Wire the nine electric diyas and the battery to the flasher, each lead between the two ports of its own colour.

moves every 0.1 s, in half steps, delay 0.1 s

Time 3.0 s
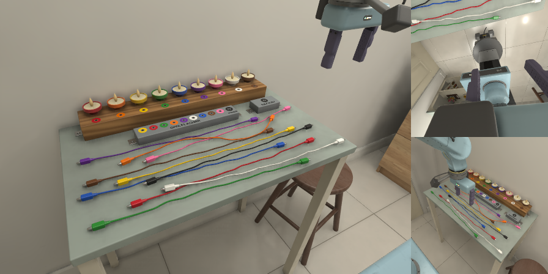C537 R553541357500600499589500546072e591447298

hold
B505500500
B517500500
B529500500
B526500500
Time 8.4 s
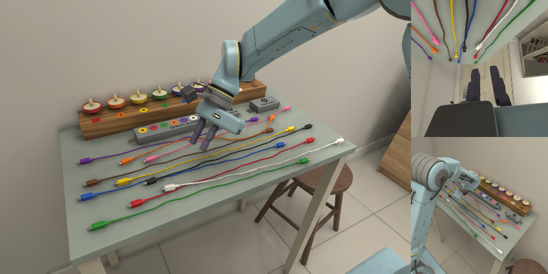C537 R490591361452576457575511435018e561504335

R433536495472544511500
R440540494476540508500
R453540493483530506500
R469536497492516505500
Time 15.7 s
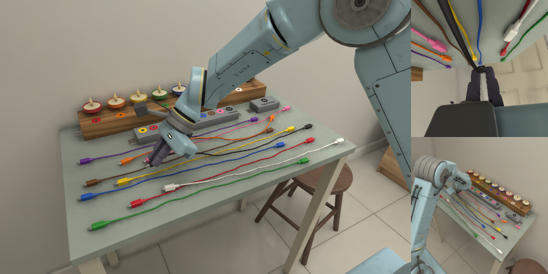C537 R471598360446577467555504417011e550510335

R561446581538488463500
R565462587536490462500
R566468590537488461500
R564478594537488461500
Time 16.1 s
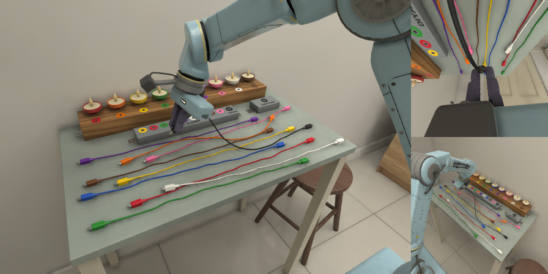C537 R485585379475596490565509425011e550506328

R564484596537488461500
R564490600539488461500
R562496599539488461500
R560502600537488461500
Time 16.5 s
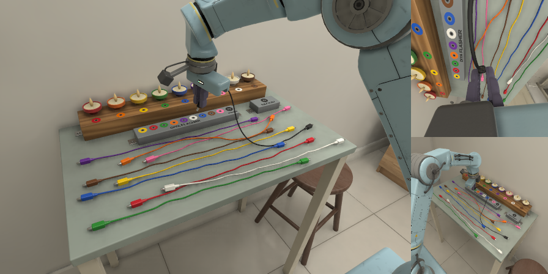C537 R499581400502599516575509434011e545510329

R560510600536488462500
R558524600536488462500
R553538589535488464500
R541548572529490470500
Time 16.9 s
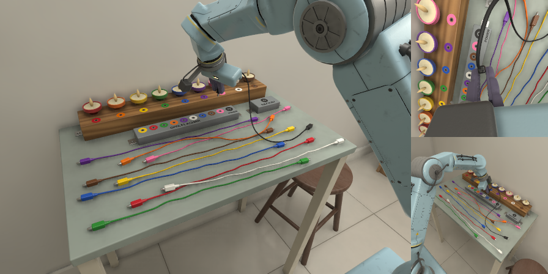C537 R510583419523589539581505442011e540515332

R530550550519492479500
R517544533509496488500
R510538519
R507528509
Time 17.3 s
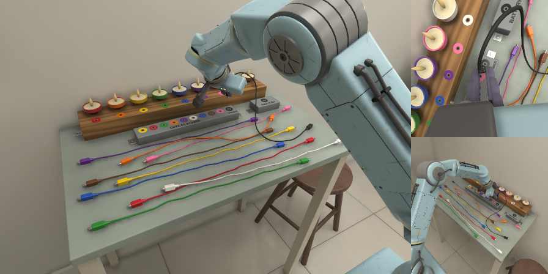C537 R517592431534577554585500447011e533522335

R505520504
R502512501
hold
hold
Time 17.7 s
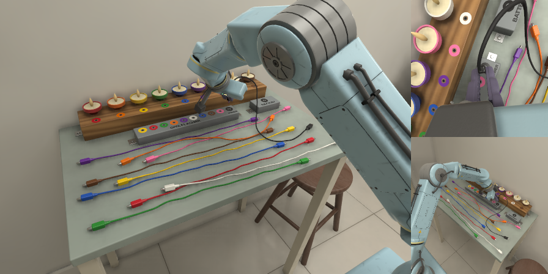C537 R518597432534577554585500447011e532524337

hold
R502510501501500498500
R506520502
R504524501
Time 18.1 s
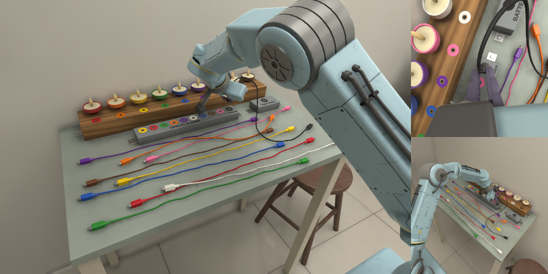C537 R518599433535577554585499447011e532525337

R502520501
R500516500
R500516500
R500520500
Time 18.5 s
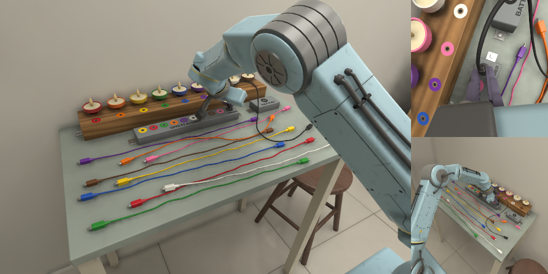C537 R519603433535577554585499447011e530527338

R500524500
R500526500500500500500
R500524500
R500524500
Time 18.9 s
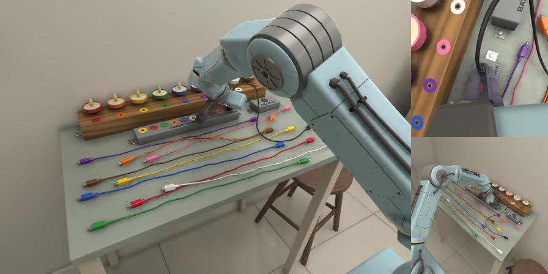C537 R519605433535576555585500447011e529528338

R500522500
R500510500
R500498500
R500496500
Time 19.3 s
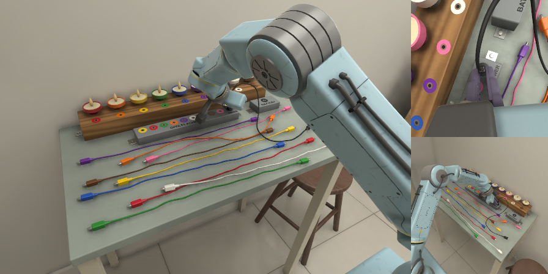C537 R519605433535576555585499447011e529528338

hold
hold
R500496500500500500510
R500496500500500500504
